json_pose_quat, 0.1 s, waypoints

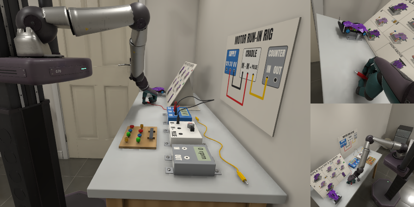R 266 544 -5, -10 6 -99, 53 85 0, 12, tips 17 28 106, 18 66 107, 6 43 74, -10 40 66, -21 39 59. Base. Camera 628 -470 315, -29 92 -28, 95 30 1
{"arm": {"position": [0.266, 0.544, -0.005], "rotation": [0.058, -0.273, -0.960, -0.016], "gripper": 0.012, "thumb": [0.017, 0.028, 0.106], "index": [0.018, 0.066, 0.107], "middle": [0.006, 0.043, 0.074], "ring": [-0.010, 0.040, 0.066], "little": [-0.021, 0.039, 0.059]}, "base": [0.000, 0.000, 0.000]}

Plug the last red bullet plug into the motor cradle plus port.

{"arm": {"position": [0.266, 0.544, -0.004], "gripper": 0.005, "thumb": [0.017, 0.033, 0.107], "index": [0.018, 0.062, 0.108], "little": [-0.022, 0.039, 0.059]}, "base": [0.000, -0.001, 0.000]}
